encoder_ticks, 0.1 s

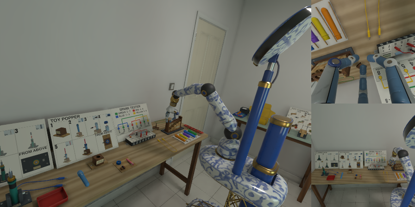R joints -33 36 -41 90 31 58 -60, 586 54 172, 12 5 -99, 72 68 12, 23, tips 0 -19 146, 17 10 146, -17 10 146. Torso joints 517. Base. Camera -237 1107 711, 66 -69 -29, -69 -71 13
1671,2456,1578,3072,2401,2710,1363,23,0,-19,146,17,10,146,-17,10,146,517,0,0,2048

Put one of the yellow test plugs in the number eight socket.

1646,2410,1605,3152,2374,2603,1247,23,0,-20,147,17,10,146,-17,10,146,517,0,0,2048
